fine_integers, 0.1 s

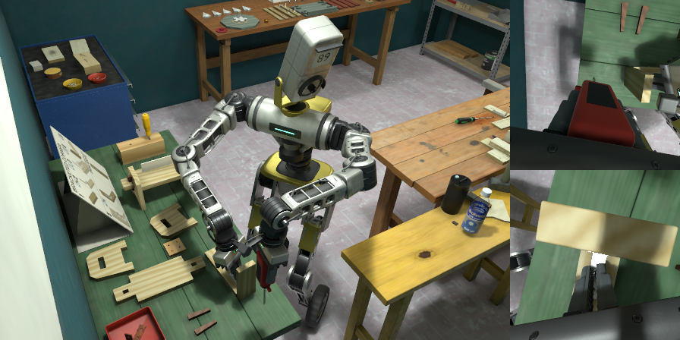R 516 43 873, 3 30 -95, 100 -7 1, 7. L 594 172 1055, 7 -6 -100, -63 -77 0, 42. Base. Camera 1267 475 1988, -70 -35 -63, -46 89 1
51570,4295,87331,-21334,-19947,-3422,665,59421,17156,105530,29274,-10441,1275,4186,0,0,0

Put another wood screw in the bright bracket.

51515,4077,86831,-21337,-19943,-3432,425,59371,17157,105633,29275,-10439,1284,3178,17,5,3
